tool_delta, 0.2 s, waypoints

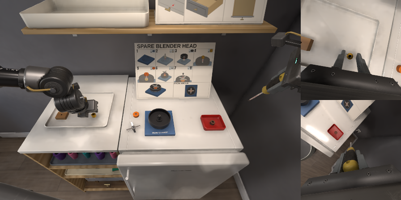R 377 276 327, 11 91 40, 48 -41 78, 33. L -291 539 440, -4 87 49, 100 0 9, 35. Base. Head 12 46. Camera 587, 0 73 69, 100 0 0

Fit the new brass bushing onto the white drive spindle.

R500500500500500500467 L496500505500500500509 B500500500 E499500
